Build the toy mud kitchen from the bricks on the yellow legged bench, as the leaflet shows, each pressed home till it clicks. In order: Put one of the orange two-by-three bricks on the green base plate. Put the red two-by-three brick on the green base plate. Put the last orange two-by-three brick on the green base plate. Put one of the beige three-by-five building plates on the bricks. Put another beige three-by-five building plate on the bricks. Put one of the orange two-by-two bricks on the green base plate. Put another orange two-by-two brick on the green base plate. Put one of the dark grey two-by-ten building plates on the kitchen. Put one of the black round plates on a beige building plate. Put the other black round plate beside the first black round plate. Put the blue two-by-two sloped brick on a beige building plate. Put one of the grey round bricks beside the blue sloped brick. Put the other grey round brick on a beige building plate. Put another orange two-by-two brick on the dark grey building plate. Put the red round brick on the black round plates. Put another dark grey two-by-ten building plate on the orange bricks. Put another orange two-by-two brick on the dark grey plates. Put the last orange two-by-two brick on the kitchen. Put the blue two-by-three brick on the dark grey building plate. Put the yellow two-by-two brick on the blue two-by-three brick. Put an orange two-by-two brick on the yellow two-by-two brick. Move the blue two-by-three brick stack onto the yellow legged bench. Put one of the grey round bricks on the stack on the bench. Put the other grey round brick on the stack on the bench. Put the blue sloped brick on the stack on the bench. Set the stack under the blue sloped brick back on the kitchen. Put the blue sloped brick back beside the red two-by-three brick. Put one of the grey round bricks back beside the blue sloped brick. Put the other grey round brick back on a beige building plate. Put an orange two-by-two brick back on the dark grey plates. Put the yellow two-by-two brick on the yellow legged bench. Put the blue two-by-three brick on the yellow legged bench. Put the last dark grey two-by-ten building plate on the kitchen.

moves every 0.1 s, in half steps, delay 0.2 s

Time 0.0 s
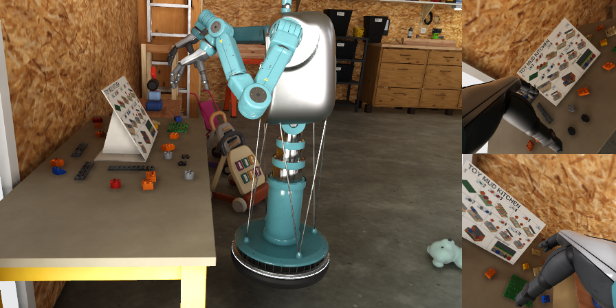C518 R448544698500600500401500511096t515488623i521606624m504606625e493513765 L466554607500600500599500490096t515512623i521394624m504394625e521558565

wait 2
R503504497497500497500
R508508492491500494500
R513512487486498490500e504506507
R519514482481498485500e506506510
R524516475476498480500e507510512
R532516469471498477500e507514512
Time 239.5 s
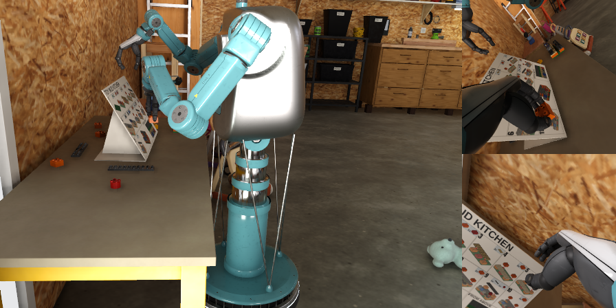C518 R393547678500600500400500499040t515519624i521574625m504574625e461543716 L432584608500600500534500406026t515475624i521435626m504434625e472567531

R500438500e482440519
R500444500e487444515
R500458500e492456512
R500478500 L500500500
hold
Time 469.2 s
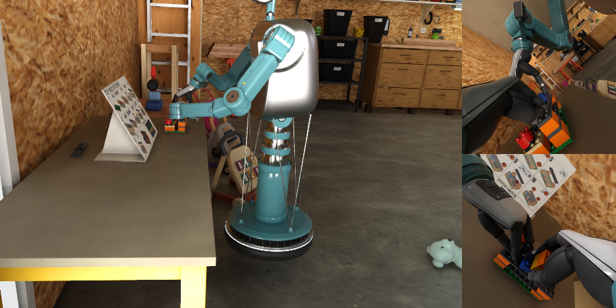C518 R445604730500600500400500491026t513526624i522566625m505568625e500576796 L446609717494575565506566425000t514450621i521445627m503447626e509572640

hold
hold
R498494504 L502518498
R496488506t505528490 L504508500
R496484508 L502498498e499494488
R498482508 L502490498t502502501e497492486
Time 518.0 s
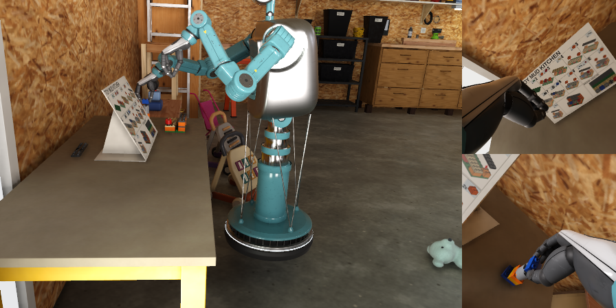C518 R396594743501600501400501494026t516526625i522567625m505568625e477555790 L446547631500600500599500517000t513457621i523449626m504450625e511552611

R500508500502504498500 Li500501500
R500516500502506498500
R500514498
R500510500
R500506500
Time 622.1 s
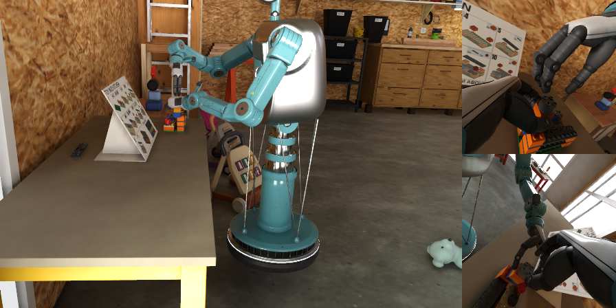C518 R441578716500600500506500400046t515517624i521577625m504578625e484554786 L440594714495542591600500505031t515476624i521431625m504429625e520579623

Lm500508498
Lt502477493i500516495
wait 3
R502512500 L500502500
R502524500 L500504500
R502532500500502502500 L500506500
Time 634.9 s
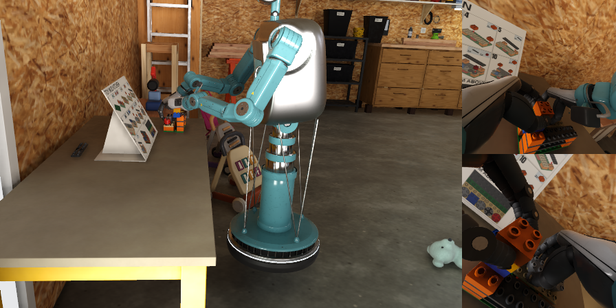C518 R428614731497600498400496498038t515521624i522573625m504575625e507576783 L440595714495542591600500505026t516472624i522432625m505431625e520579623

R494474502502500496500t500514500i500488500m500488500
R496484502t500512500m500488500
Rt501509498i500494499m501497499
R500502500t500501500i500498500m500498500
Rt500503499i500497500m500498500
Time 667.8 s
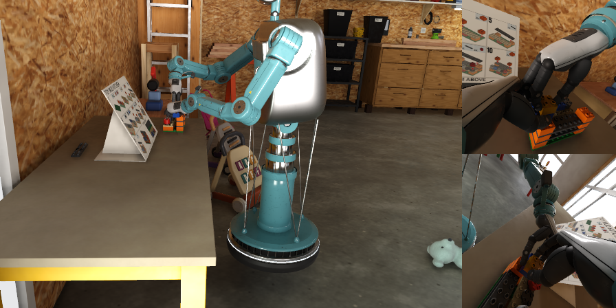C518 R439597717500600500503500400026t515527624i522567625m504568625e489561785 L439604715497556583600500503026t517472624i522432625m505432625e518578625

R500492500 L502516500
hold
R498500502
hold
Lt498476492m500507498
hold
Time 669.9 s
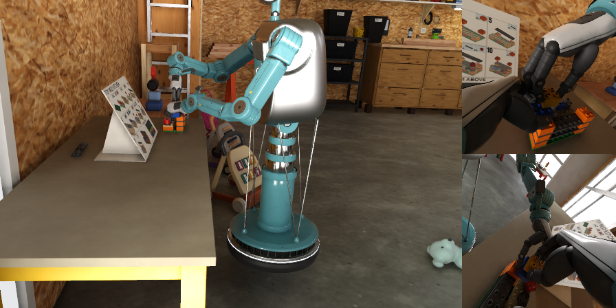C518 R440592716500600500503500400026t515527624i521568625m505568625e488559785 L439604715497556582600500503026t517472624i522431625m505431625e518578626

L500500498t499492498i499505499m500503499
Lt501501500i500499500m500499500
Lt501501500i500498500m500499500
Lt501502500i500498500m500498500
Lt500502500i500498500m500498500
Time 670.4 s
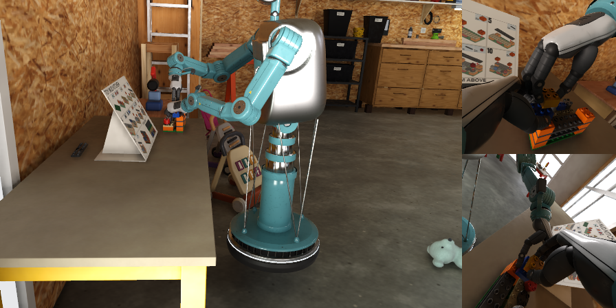C518 R439592716500600500503500400026t515527624i521568625m505568625e488559785 L439604715498557582600500503028t516473624i522431625m505430625e518579626

Lt500506500i500495500m500495500
Lt499509500
Lt499507501m499497500
R500500500 Lt498504501
Li499499500m499499500
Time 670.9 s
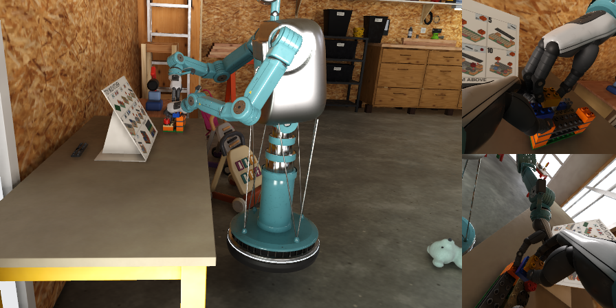C518 R439592716500600500503500400026t515527624i521568625m505568625e488559785 L439604714498558582600500503041t517481624i522425626m505425625e518578626

hold
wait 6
R496496504500494500500 L500488488
R490492508500488500500 L499476476
R486492511500486500500 L501466464
R486492513500486500500 L502464460e496484454
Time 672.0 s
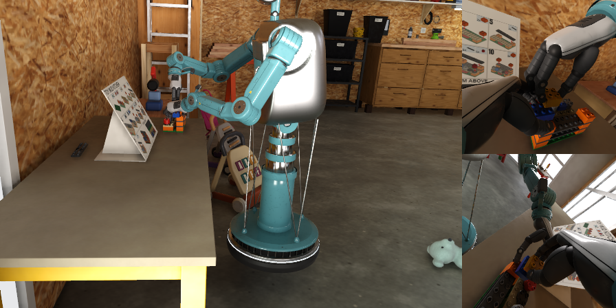C518 R439592717500600500506500400026t515527624i521568625m505568625e487559785 L439602713498557582600500503045t515483625i521424625m504424625e518578625

R486492513500486500500t501519494 L502462458e494482452
R486490513500484500500 L503464464498502502500t500496500i500503500m500503500e498484460
R488490512500486500500 L511478486494502510500t500494500i500505500m500505500
R490492510500488500500 L520492511489502518500t500494500i500505500m500505500
R494496506 L529500527483502525500t500494500i500505500m500505500
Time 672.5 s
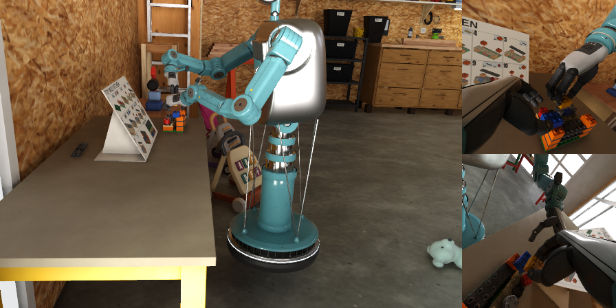C518 R435589720500600500520500402023t516529624i520567625m505567625e484555783 L440593703497558581600501503042t515481625i521425626m504425625e517575614

L531500531481502529500t500495500i500505500m500505500
L535502531481502529500t500495500i500505500m500505500
L535502531481502529500t500495500i500506500m500505500
L533502531479502529500t500494500i500506500m500505500
L533500533481502531500t500495500i500506500m500505500
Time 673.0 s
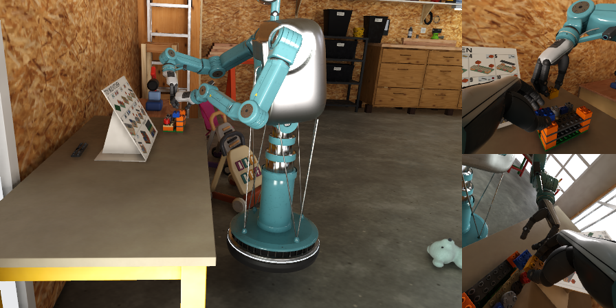C518 R434589721500600500523500403025t515527624i520567625m505568625e482554782 L447593709483568571597525499025t515473625i521433626m504433625e525580619

L533502531481502529500t500494500i500506500m500505500
L533502531481502529500t500494500i500506500m500505500
L533502531481502529500t500494500i500506500m500505500e531512527
Rt501522493i500487496m500494498 L533502531479502529500t500494500i500506500m500505500e533512527
L533502531479502529500t500494500i500506500m500505500e537512529
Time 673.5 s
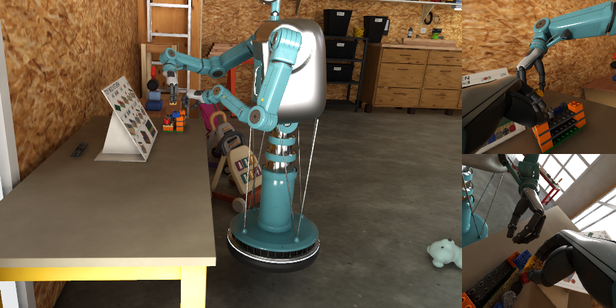C518 R434589721500600500523500403026t515527624i520567625m505568625e482554782 L455594717465573559587549491008t515465625i521442626m504441625e535585628

L533504531481502529500t500494500m500505500
L533504531481504529500t500497499i500503499m500501500
L533504531481504529500t501488496i500509497m500503498
L533504531481502529500t501487495i499509496m500503498
L531504527481502527500t500494498i500505498m500501499
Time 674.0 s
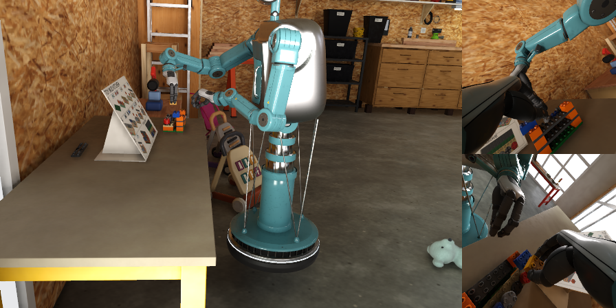C518 R434589721500600500523500403026t515527624i521568625m505568625e482554782 L464594725447571547571567478000t515459625i521448626m504447625e544588635

L525502523485502523500t501496499
R500500500500498500500 L517502515491502516500i500504499
L508502510496500508500
hold
Lt500496498
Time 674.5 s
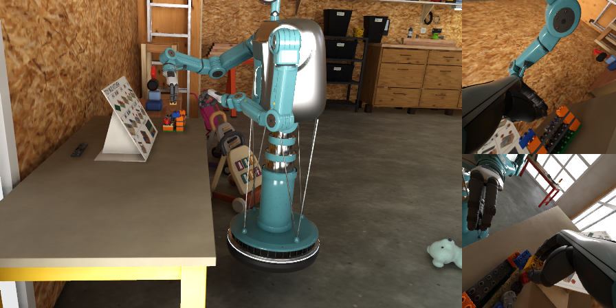C518 R434589721500600500524500403026t515527624i521568625m505568625e482554782 L470595730434564539556577468000t515457624i522448626m504448624e553589642

L500500498
hold
Lt501496499
B509497500
Lt501496499i499503499 B523492500
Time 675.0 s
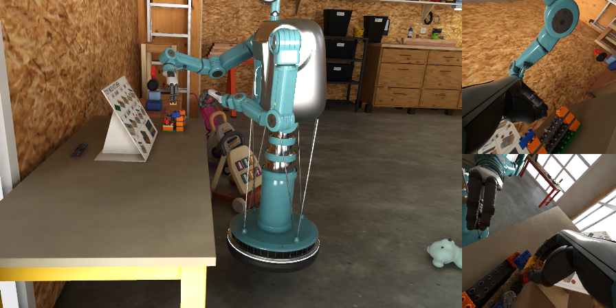C518 R434589721500600500524500403026t515527624i521568625m505568625e482554782 L470595730434564539556577468000t514457624i522448626m504448624e554589642

B538488499
B546485499
B547485500
B541487500
B528491499
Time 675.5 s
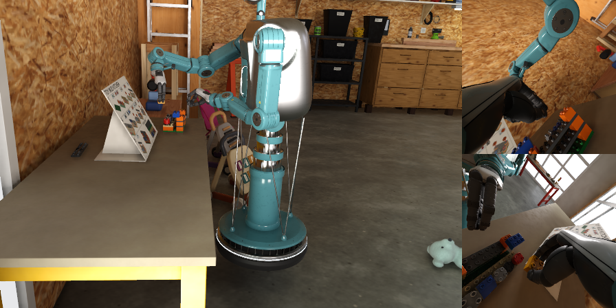C518 R417589725500600500524500403026t515527624i521568625m505568625e468554786 L452595734434564539556577468000t514457624i521448626m504448624e539589645

Li500503499 B511496500
Lt500497499
R506496498
hold
hold
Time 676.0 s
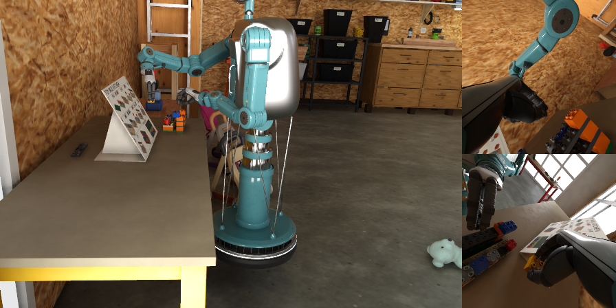C518 R407588727500600500524500403026t515527624i521568625m505568625e455554788 L443595737434564539555577468000t514457624i522448626m504448624e526589648

hold
hold
R502518500500490500500
R504542498500480498500
R508568496500468498500
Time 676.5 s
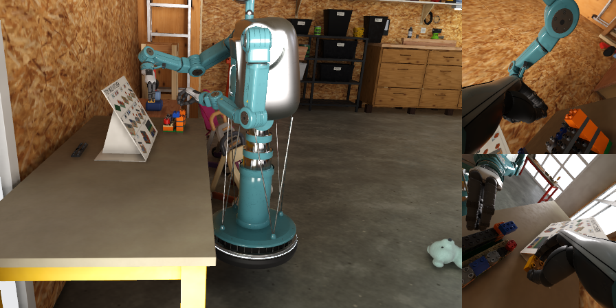C518 R407589727500600500525500403026t515527624i521568625m505568625e455554788 L443595736434564539556577468000t514457624i522448626m504448624e527589648

R510584496500460498500
R510594498502460498500
R506590498502466500500
R504566498500480500500
R502540500
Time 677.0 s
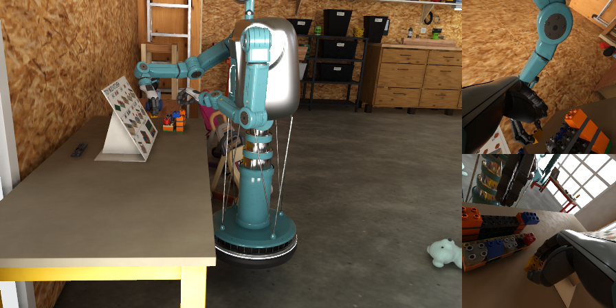C518 R409609727503600501553499415026t515527624i521568625m505568625e454556779 L442595737434564539556577468000t514457624i522448626m504448624e526589648

R500522502
R500514500
hold
R500504500
hold
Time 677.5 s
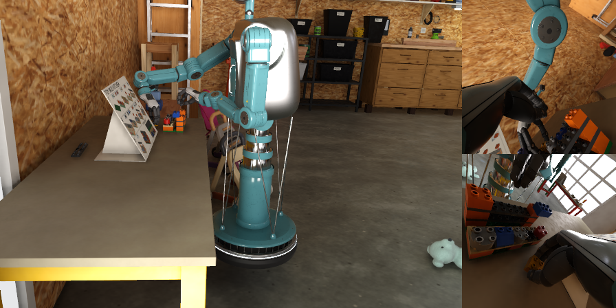C518 R410618726503600501558499418026t515527624i521568625m505568625e453557773 L442595737434564539556577468000t514457624i522448626m504448624e526589648

hold
hold
R500506500t504531488i500480493m499490496
R500512500500500502500t504533487i500479493m499489496
R500514500t504534486i500478493m500488496
R500510500
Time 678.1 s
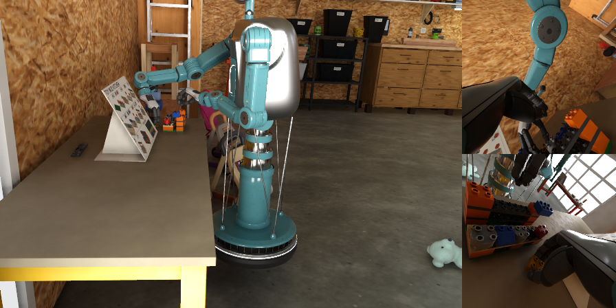C518 R410619727502600501558499418026t515527624i521568625m504568625e453557773 L442595737434564539556577468000t514457624i522448626m504448624e526589648

R500508500
Rt503526491i498484495m500491497
Rt501509498i499494499m500497499
Rt500499500i500501500m499500500
Rt500499500i501501500m500501500
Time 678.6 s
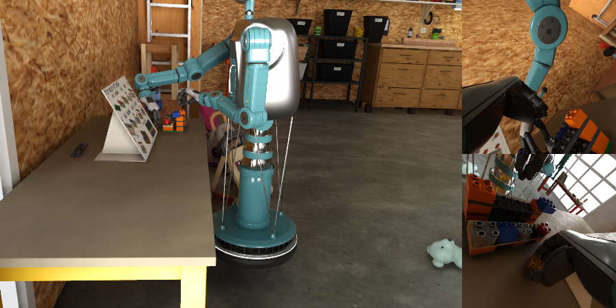C518 R410621727502600501558500418026t515527624i522568625m504569625e453557772 L442595737434564539556577468000t514457624i522448626m504448624e526589648

R498502500t500499500i500502500m500502500
Rt500499500i500502500m500503500
Rt500494500i500505500m500506500
Rt500492500i499506500m500506500
Rt500494500i499504500m500503500
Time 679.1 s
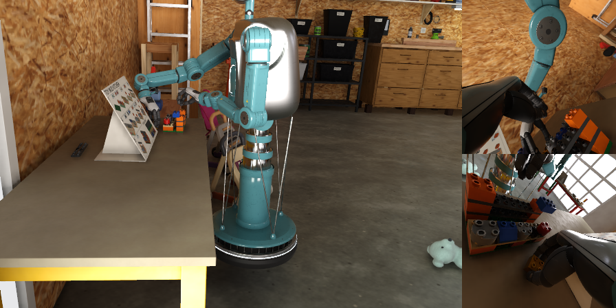C518 R409621727502600501558500418032t515524624i522571626m504572625e453557772 L442595737434564539556577468000t514457624i522448626m504448624e526589648

Rt500498500
Rm500499500
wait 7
R502476500 L500514500
R502452498500502500500t500498500i500502500m500502500 L500530500
R508426496500510500500t500492500i500508500m500508500 L500540500
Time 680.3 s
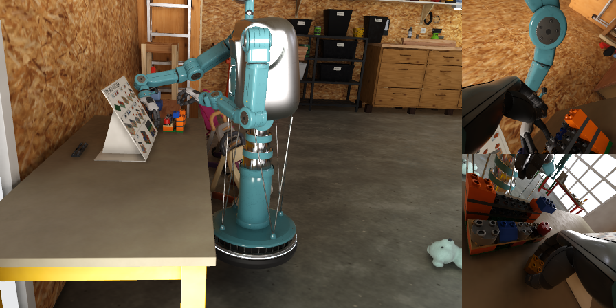C518 R409621727502600501558500418042t515518624i522575626m504575625e453557772 L442595737434564539556577468000t514457624i522448626m504448624e526589648

R520410491500522500500t500490500i500509500m500510500 L500542500
R543408484500532500500 L502536500
R565418475500538500500e537516567 L502526500
R581430469498540500500 L500516500
R589442464498540500500 L500510500
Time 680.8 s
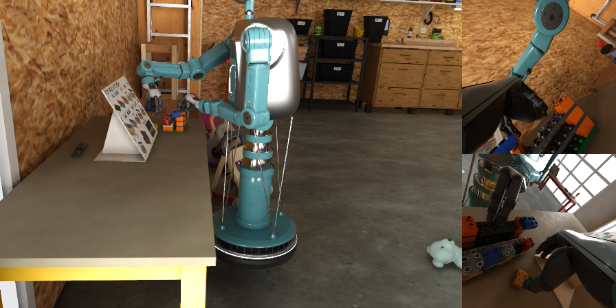C518 R414602725501600501546501411059t515510625i522584626m504584625e457558784 L443604737434564539555577468000t514457624i522448626m504448624e529589650

R591466462498540500500 L500508500
R585488465498536500500
R557512476498526498500
R526526489500514498500
R506524498500508498500
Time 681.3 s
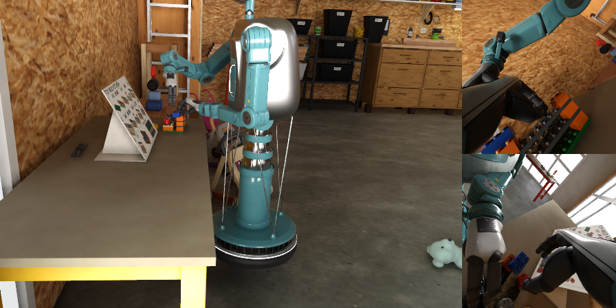C518 R436590716499600501512501401062t515508624i522585626m504586625e468564795 L443607737434564539555577468000t514457624i522448626m504448624e529588650

R502514500
hold
R500502500
hold
hold
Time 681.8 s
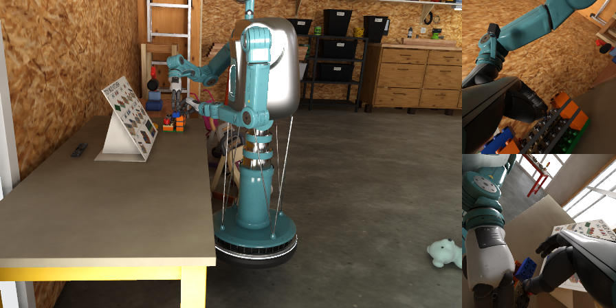C518 R440594714500600500504500400062t515508624i522585626m504586625e471567796 L443607737434564539556577468000t514457624i522448626m504448624e529588650

L500506500
L500510500
L500512500
L500512500
L500516500t501495498i500506498m500501500
L498520500i500506498
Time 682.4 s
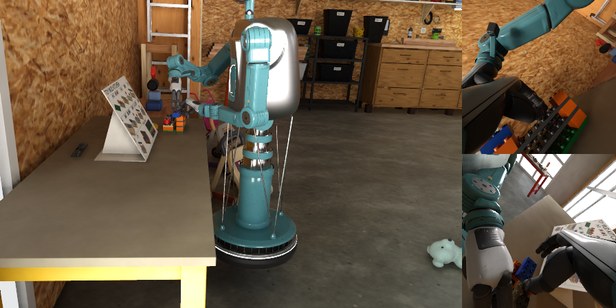C518 R439595714500600500504500400062t515508624i522585626m504586625e471567796 L443608737434564539555577468000t514456624i522448626m504448624e528588650

L498522500
R498502500 L498524498
Lt501501500i499506498
hold
Lt501502501
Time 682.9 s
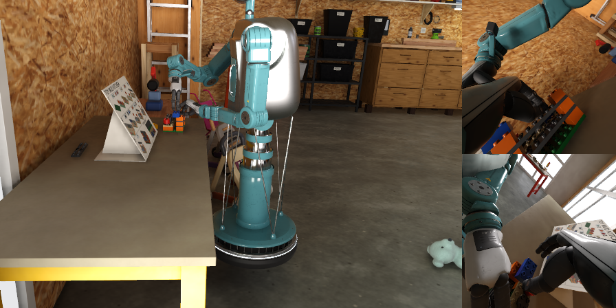C518 R440594714500600500504500400062t515508624i522585626m504586625e471567796 L443610737434564539555577468000t514450621i523447627m504445625e527588649

Li498507497
Li497508497
Lt502502501
R498502500
R498510502 L496518498i498509497
R498520502 L498520498
R498526502 L500522498498498498500
R498526502 L500522496
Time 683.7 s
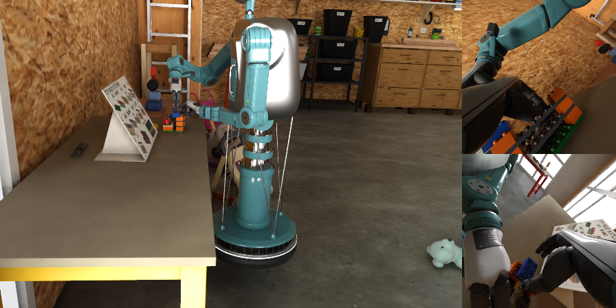C518 R439596714500600500504500400062t515508624i522585626m504586625e472567796 L443610737434564539555577468000t513448621i522445627m503444626e527589649

R498520502
R498514500
R498510500
R498508500
R498506500
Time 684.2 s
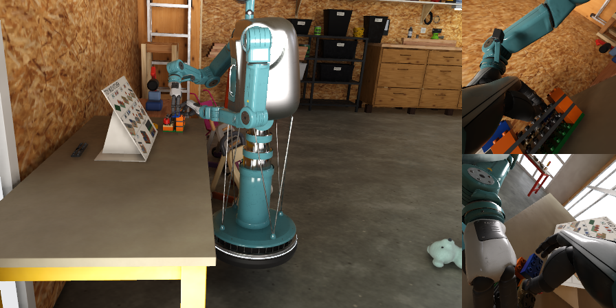C518 R439601714500600500504500400062t515508624i522585626m504586625e474569796 L443610737433564539555577468000t513447620i522445627m503444626e527589649

R498504500
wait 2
R500502500t501502500i499499500m500498500
Rt501506500i499498500
Rt500504500i500499500
hold
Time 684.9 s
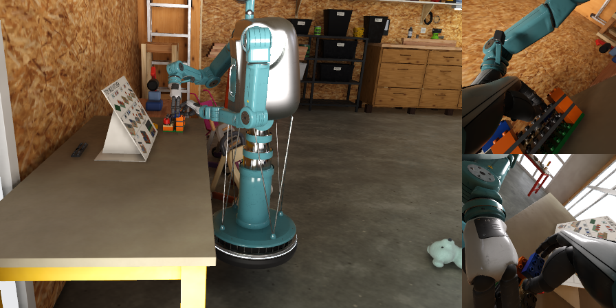C518 R439602714500600500504500400060t515509624i521584626m504585625e474569796 L443610737433563539555577468000t513447620i522445627m503444626e527589649

Rt500510499i500494499m500496499
Rt500501500i500499500m500498500
Rt500503500i500498500m500498500
Rt500498500i500498500m500498500
Rt500501500i500498500m501500500
Rt501508499i500495499m500498500
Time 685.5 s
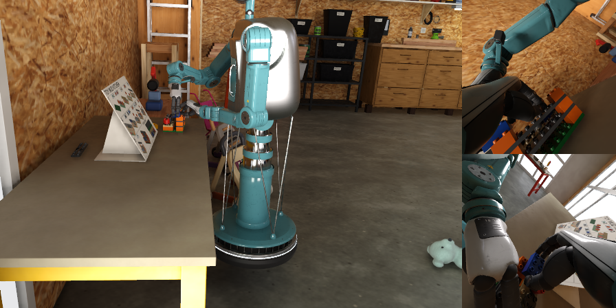C518 R439602714500600500504500400050t515516624i521580626m504581625e474569796 L443610737433563539555577468000t513447621i522445627m503444626e527589649

Rt501514498i500492499m500496500
Rt501514498i500492499
Rt501520496i499488498m500494499
Rt502522495i499487498
Rt502524494i499485497m500493498
hold
Rm500493499
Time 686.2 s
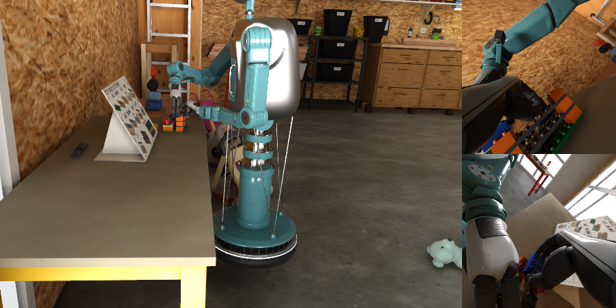C518 R439602715500600500504500400042t515519624i521576625m504577625e474569796 L443610737433563539555577468000t513447621i522445627m503444626e527589649

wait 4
R498498500
R498496500
R498494498
R498492498
R498490498
R498490500
R500492500
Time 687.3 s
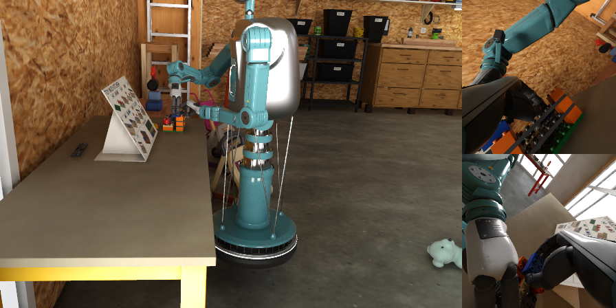C518 R439602715500600500504500400042t515519624i521576625m504577625e474569796 L443610736433564539555577468000t513447621i522445627m503444626e527589649

R500496502
hold
R498500500
hold
hold
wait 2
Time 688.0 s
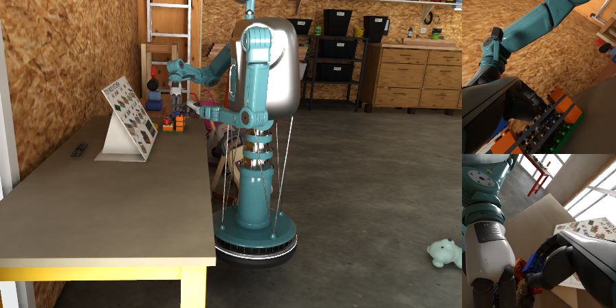C518 R439600714500600500504500400042t515520624i520576625m504577625e473568796 L443610736433563539555577468000t513447621i522445627m503444626e527589649

Le467502479
Rt501523494i500484497 L500520498e441500464
Le428496463
Le427490469
Le425486473
Le425482479
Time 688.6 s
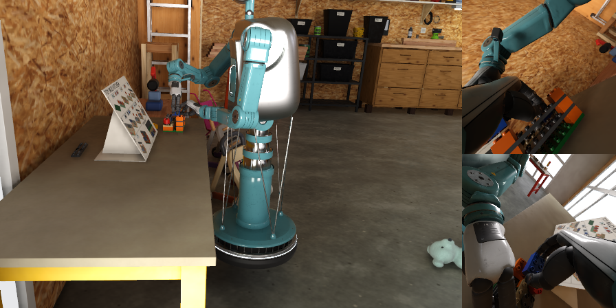C518 R439600714500600500504500400042t515520624i521576625m504577625e473569796 L443610737433563539555577468000t513447621i522445627m503444626e518588644

Le427478485
Le428474493
R496494502 L498516496e440476496
R492478504 L498506498e466486497
R474470513500496500500 L496496498498500498500
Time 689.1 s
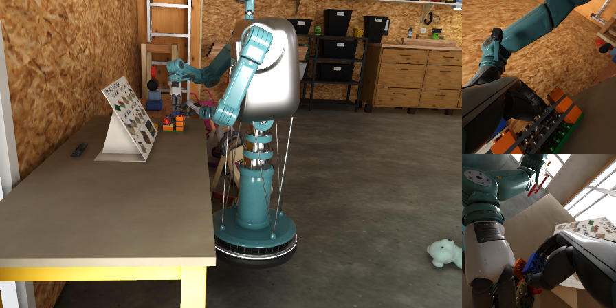C518 R439600714500600500504500400042t515520624i521576625m504577625e473568796 L443610737433563539555577468000t513447621i522445627m503444626e499583639

R445476530500492500500 L496486498
R422488543500490502500 L496480500
R410496550500488502500 L498478502t503498500m501503499
R412498556500488500500 L498482500t503497499i499508497
R423502565500488500500 Lt503495499m501504498
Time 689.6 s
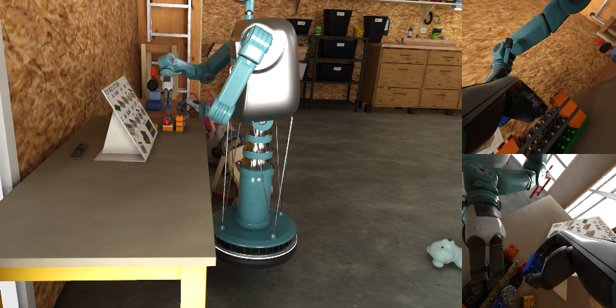C518 R427595722499600500510500400042t515520624i521576625m504577625e468564797 L443607736434564538556577468000t513452622i521448626m504446625e494581638

R445506580500488502500 L500488500i499509497
R476510593500490502500 L502472502t503493498i499510496
R508512598500490502500 L496450492498496496500t503495499i499509497m500504498e488492488
R536514595502488502500 L485430473496492490500t502503500i500504498m500501499e479486481
R554516588502488502500 L476422453493488486500i500503499m499501499e477482473
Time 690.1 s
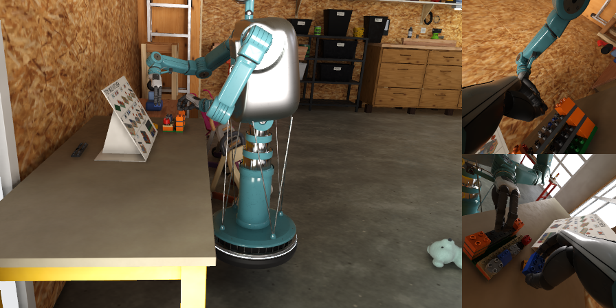C518 R413596742499600499520500402042t515520624i521576625m504577625e464557800 L443601736434565538556576468000t513451623i521448626m504446626e493581637

R561520582500488500500 L467430433491484484500t502503500i500502499e477480463
R563526578500488500500 L463440421491484482500t502501500i500501500e476476457
R561536576500488500500 L459448416491484482500e476472453
R553550564500488498500 L456454412493484482500t502500500e476468453
R536570545500490498500 L456458410493484482500t501500500i500501500e476466451
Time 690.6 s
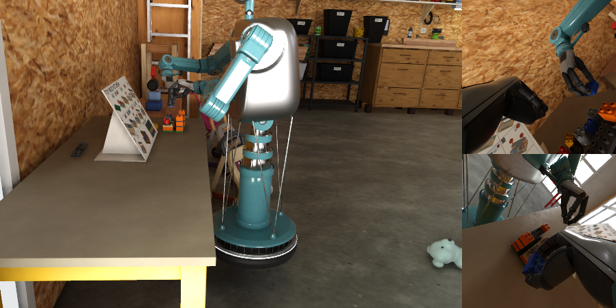C518 R427601764497600499531500405042t515520624i521576625m504577625e478555817 L435583720440576526570565471000t512455622i522450626m503446625e487576629

R519572525502494500500 L456460410493484482500e478464453
R508556510502496500500 L458460408493482482500m501501500e480460453
R502534502 L462460407495482482500t501501500i500501500e484458451
R500518498 L468462405495484482500e490456446
R500510500 L472462401495484480500e496456444
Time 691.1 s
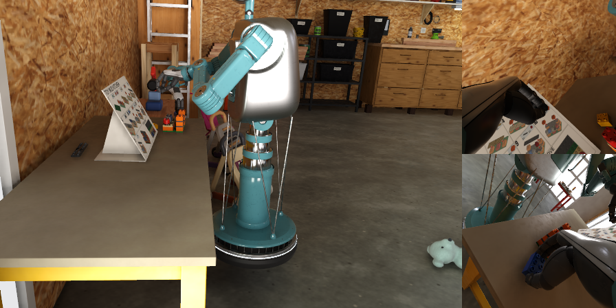C518 R434616773498600499538500407042t515520624i521576625m504577625e487556821 L424573695450586513583551479000t513454622i522449626m504446626e481567616

L478462401495484480500m500502499e500454444
R500504500 L484464401497484482500e506454444
L488466398497484482500e514454443
L494468396497484480500e520452443
L500468396499484480500e526452445
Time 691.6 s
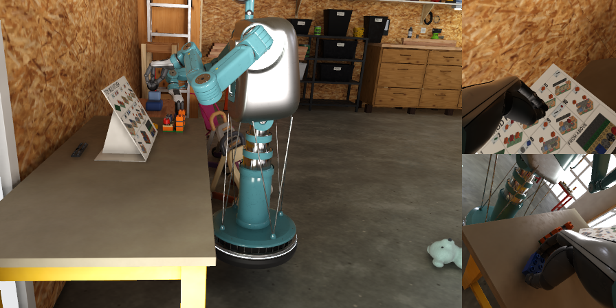C518 R434618773498600499538500407042t515520624i521576625m504577625e486557820 L419563669464593504593536490000t513455622i522449626m504447625e481555601

L504468396499484480500e530452447
L506470396499484480500i501500500e534452451
L508470398499484480500
L508470398501484480500
L508470398501484482500
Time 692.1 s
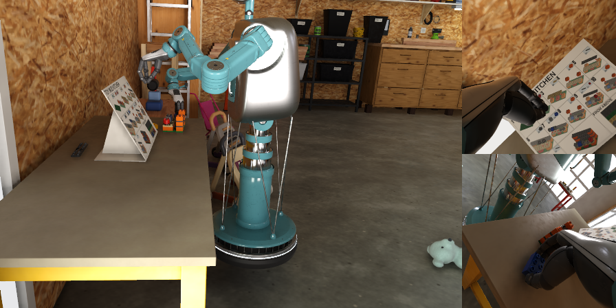C518 R434618773498600499538500407042t515520624i521576625m504577625e486557820 L420555641482598499598518503000t513455622i523450626m504447625e488542586

L508472400501484482500
L507476412501486484500
L503482434502490488500
L502488458500494492500
L501494482
